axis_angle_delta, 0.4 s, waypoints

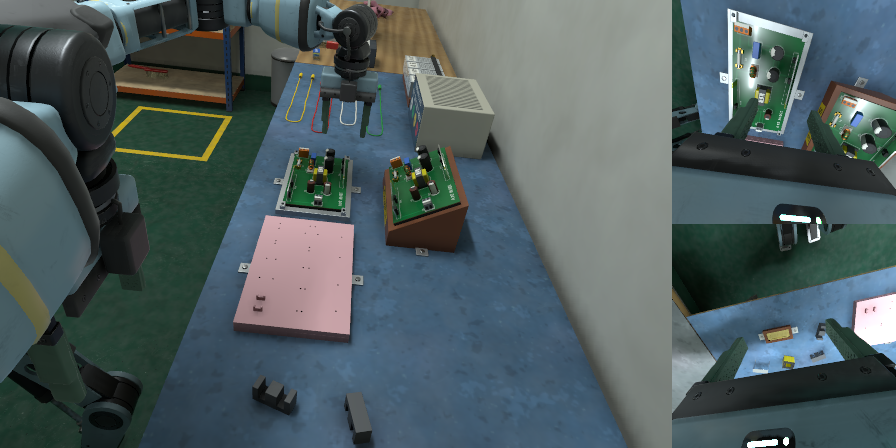R 317 -181 221, 0 0 -100, 0 100 0, 110. L 510 487 121, 0 0 -100, 100 -1 0, 70. Base. Camera 499 -446 545, 2 81 -59, 99 5 9

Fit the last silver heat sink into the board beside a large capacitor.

right position: 0.0 0.0 0.0; rotation: 0.16 -0.80 -0.58 0.1
left position: -3.3 0.1 4.2; gripper: 7.0
base: 0.0 0.0 0.0
